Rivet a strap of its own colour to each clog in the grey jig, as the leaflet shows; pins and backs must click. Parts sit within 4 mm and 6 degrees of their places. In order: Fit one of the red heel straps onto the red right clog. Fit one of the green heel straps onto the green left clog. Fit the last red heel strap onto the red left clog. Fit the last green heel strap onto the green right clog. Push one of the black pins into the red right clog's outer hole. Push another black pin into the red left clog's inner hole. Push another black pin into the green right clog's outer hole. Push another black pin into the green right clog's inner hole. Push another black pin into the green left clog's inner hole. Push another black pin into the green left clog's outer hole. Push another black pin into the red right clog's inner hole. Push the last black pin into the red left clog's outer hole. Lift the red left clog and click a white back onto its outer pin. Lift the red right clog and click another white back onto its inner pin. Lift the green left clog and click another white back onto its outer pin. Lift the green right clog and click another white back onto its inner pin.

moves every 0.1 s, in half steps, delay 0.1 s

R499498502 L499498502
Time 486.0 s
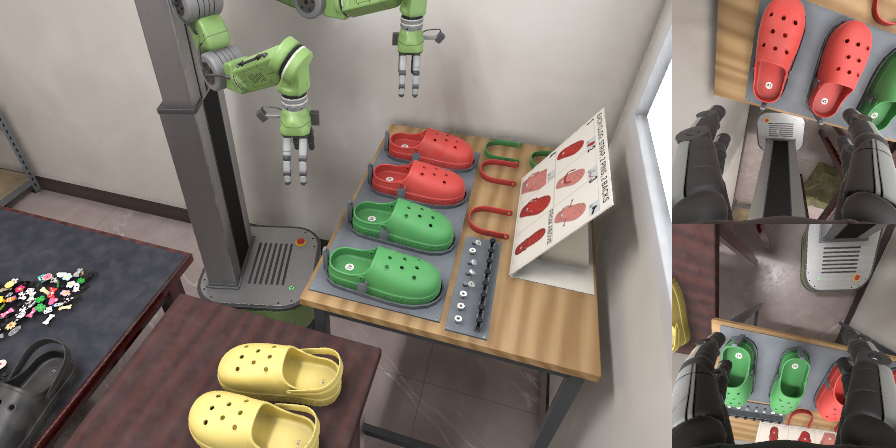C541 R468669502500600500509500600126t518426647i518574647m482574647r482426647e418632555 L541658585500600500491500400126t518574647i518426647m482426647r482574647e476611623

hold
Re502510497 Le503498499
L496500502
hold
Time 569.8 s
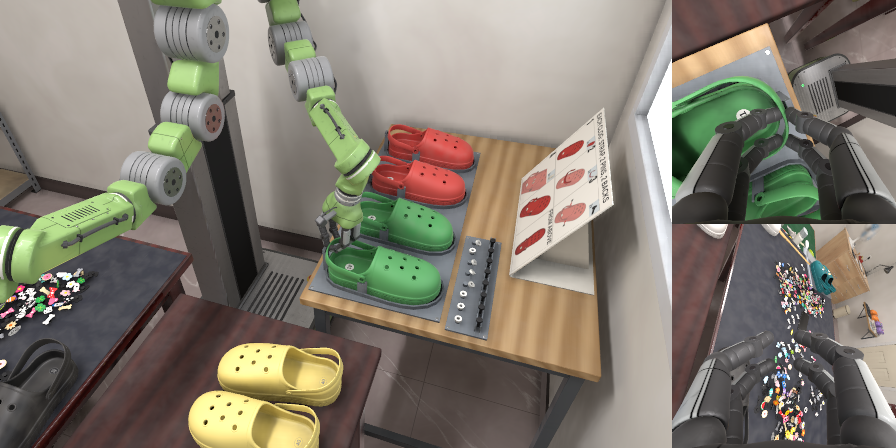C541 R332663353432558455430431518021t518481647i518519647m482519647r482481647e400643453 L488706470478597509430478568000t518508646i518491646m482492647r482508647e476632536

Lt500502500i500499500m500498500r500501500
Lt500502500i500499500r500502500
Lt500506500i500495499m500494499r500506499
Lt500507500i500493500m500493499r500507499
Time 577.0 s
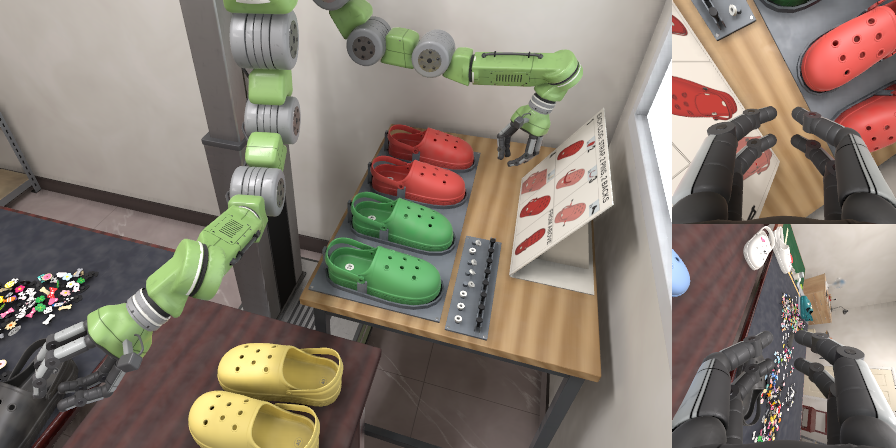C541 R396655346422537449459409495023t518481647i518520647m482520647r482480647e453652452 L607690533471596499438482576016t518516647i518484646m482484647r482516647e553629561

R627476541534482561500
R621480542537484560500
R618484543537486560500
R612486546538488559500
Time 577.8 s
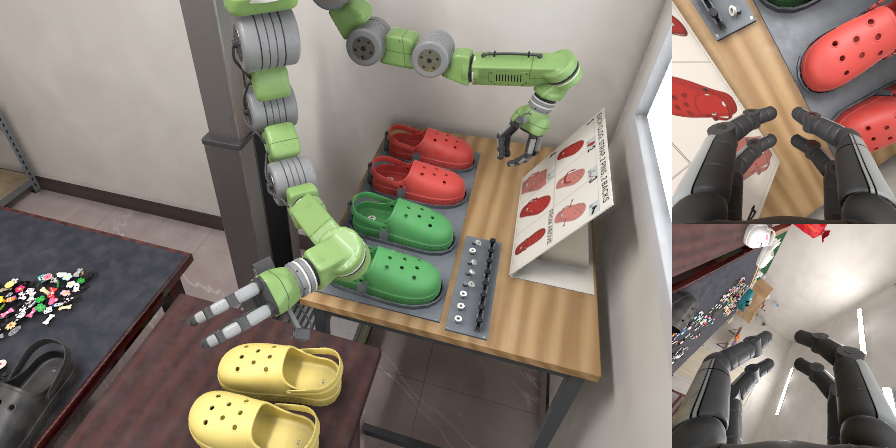C541 R446647363420498440543428446023t518481647i518520647m482520647r482480647e466660472 L606690533471596499438482576016t518516647i518484646m482484647r482516647e552629561

R590508552545498558500
R586510554546500557500
R584512555546502557500
R579516555546502557500
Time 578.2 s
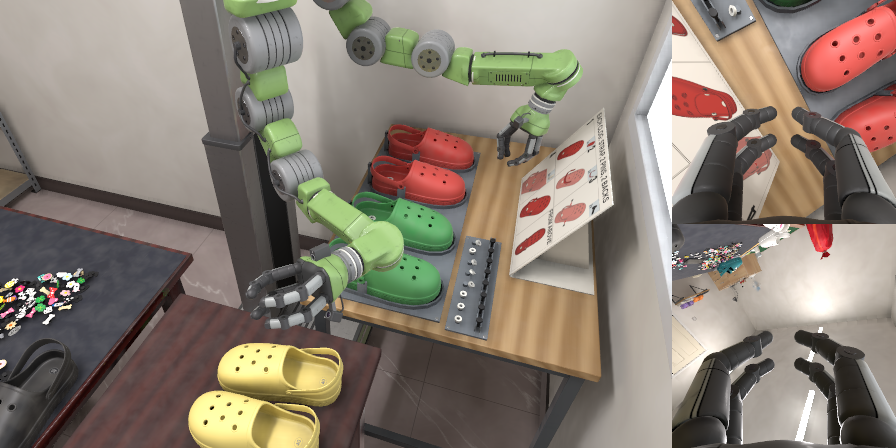C541 R466648374425486435566472430023t518481647i518520647m482520647r482480647e468661478 L606690533471596499438482576016t518516647i518484646m482484647r482516647e552629561

R576520556547504555500
R575522555547504555500
R572524555547504555500
R567528555549504556500
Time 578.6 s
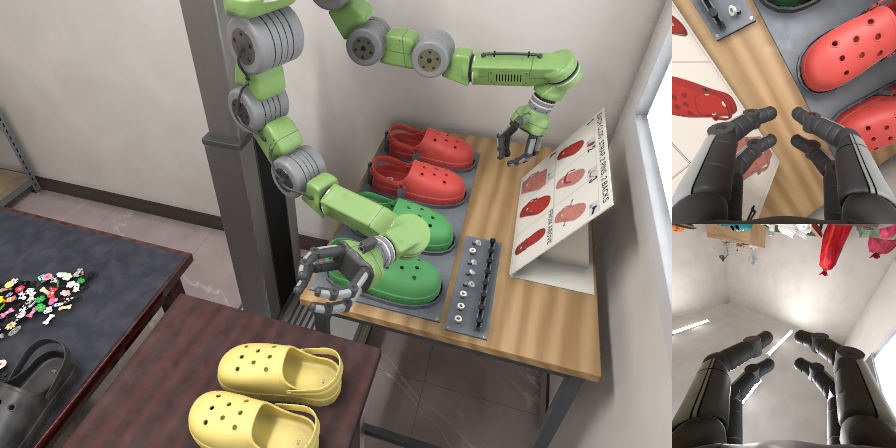C541 R483652385431479430565525428023t518480647i518520647m482520647r482480647e469662481 L606690533471596499438482576016t518516647i518484646m482484647r482516647e552629561

R567530555549504556500
R566532557548504553500
R565534556548504553500e519490507 Le503502499
R563536555550502554500
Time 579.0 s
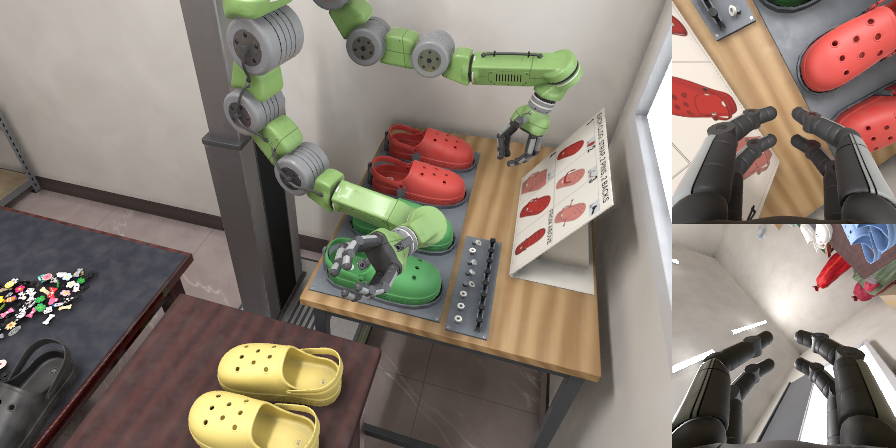C541 R498659397438478424544570444023t518480647i518520647m482520647r482480647e471662484 L606690533471596499438482576016t518516647i518484646m482484647r482516647e552629561

R561536554550502554500
R561540554550500554500
R561542554547498555500
R561542551547494555500
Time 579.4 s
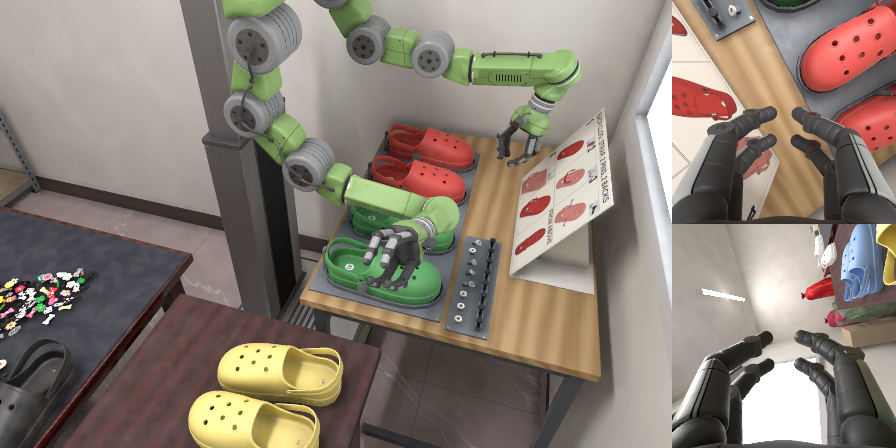C541 R512667408445483418509596474023t518480647i518520647m482520647r482480647e475660486 L606690533471596499438482576016t518516647i518484646m482484647r482516647e552629561

R562544549548492553500
R562544549548492553500
R560546548545488554500
R562546545543484553500
